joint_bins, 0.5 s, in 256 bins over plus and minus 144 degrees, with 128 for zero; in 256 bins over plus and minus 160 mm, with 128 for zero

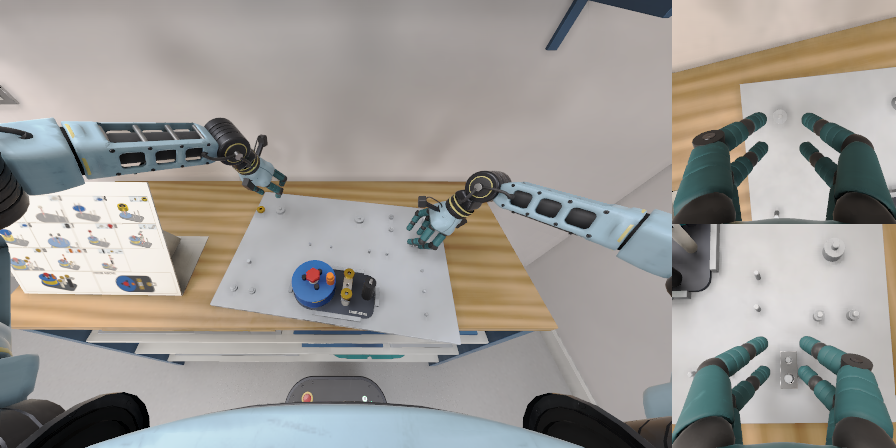R joints 82 61 -100 94 -73 58 -146, 500 -229 65, 6 42 -91, 99 -15 -1, 32, tips 19 -24 131, 19 24 131, -19 24 131, -19 -24 131. L joints 110 38 -125 89 -88 48 -55, 616 188 144, 41 -11 -91, -26 -96 -1, 35, tips 18 26 131, 19 -26 131, -19 -26 131, -19 26 131. Torso joints 754. Base. Head 0 52. Camera 131 -1 588, 62 0 -78, 0 -100 0

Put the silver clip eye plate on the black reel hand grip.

128 128 128 127 128 128 128 74 128 128 128 128 128 128 128 128 128 128 128 128 128 128 128 128 128 128 128 81 128 128 128 128 128 128 128 128 128 128 128 128 128 128 128 128 128 128
